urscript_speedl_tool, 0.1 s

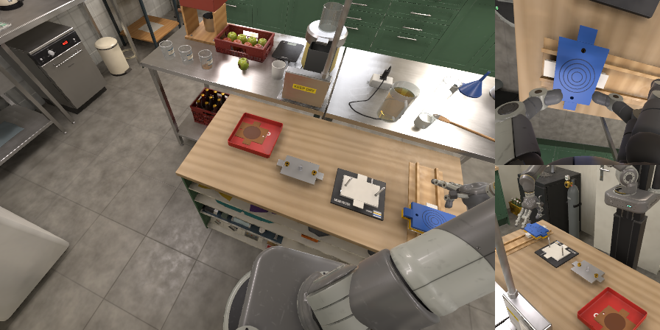R 718 754 285, 0 100 1, 21 -1 98, 49, tips 0 -37 158, 30 125 156, 0 35 161, -30 124 157. Base. Camera 1730, 0 83 55, 100 0 0

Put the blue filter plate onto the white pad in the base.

speedl(in_tool([-0.016, -0.008, 0.096, -0.04, -0.04, -0.17]), a=5)
rq_move(173)
set_thumb([0.000, 0.000, 0.000])
set_index([0.000, 0.000, 0.000])
set_middle([0.000, 0.000, 0.000])
set_ring([0.000, 0.000, 0.000])
set_base([0.000, 0.000, 0.00])
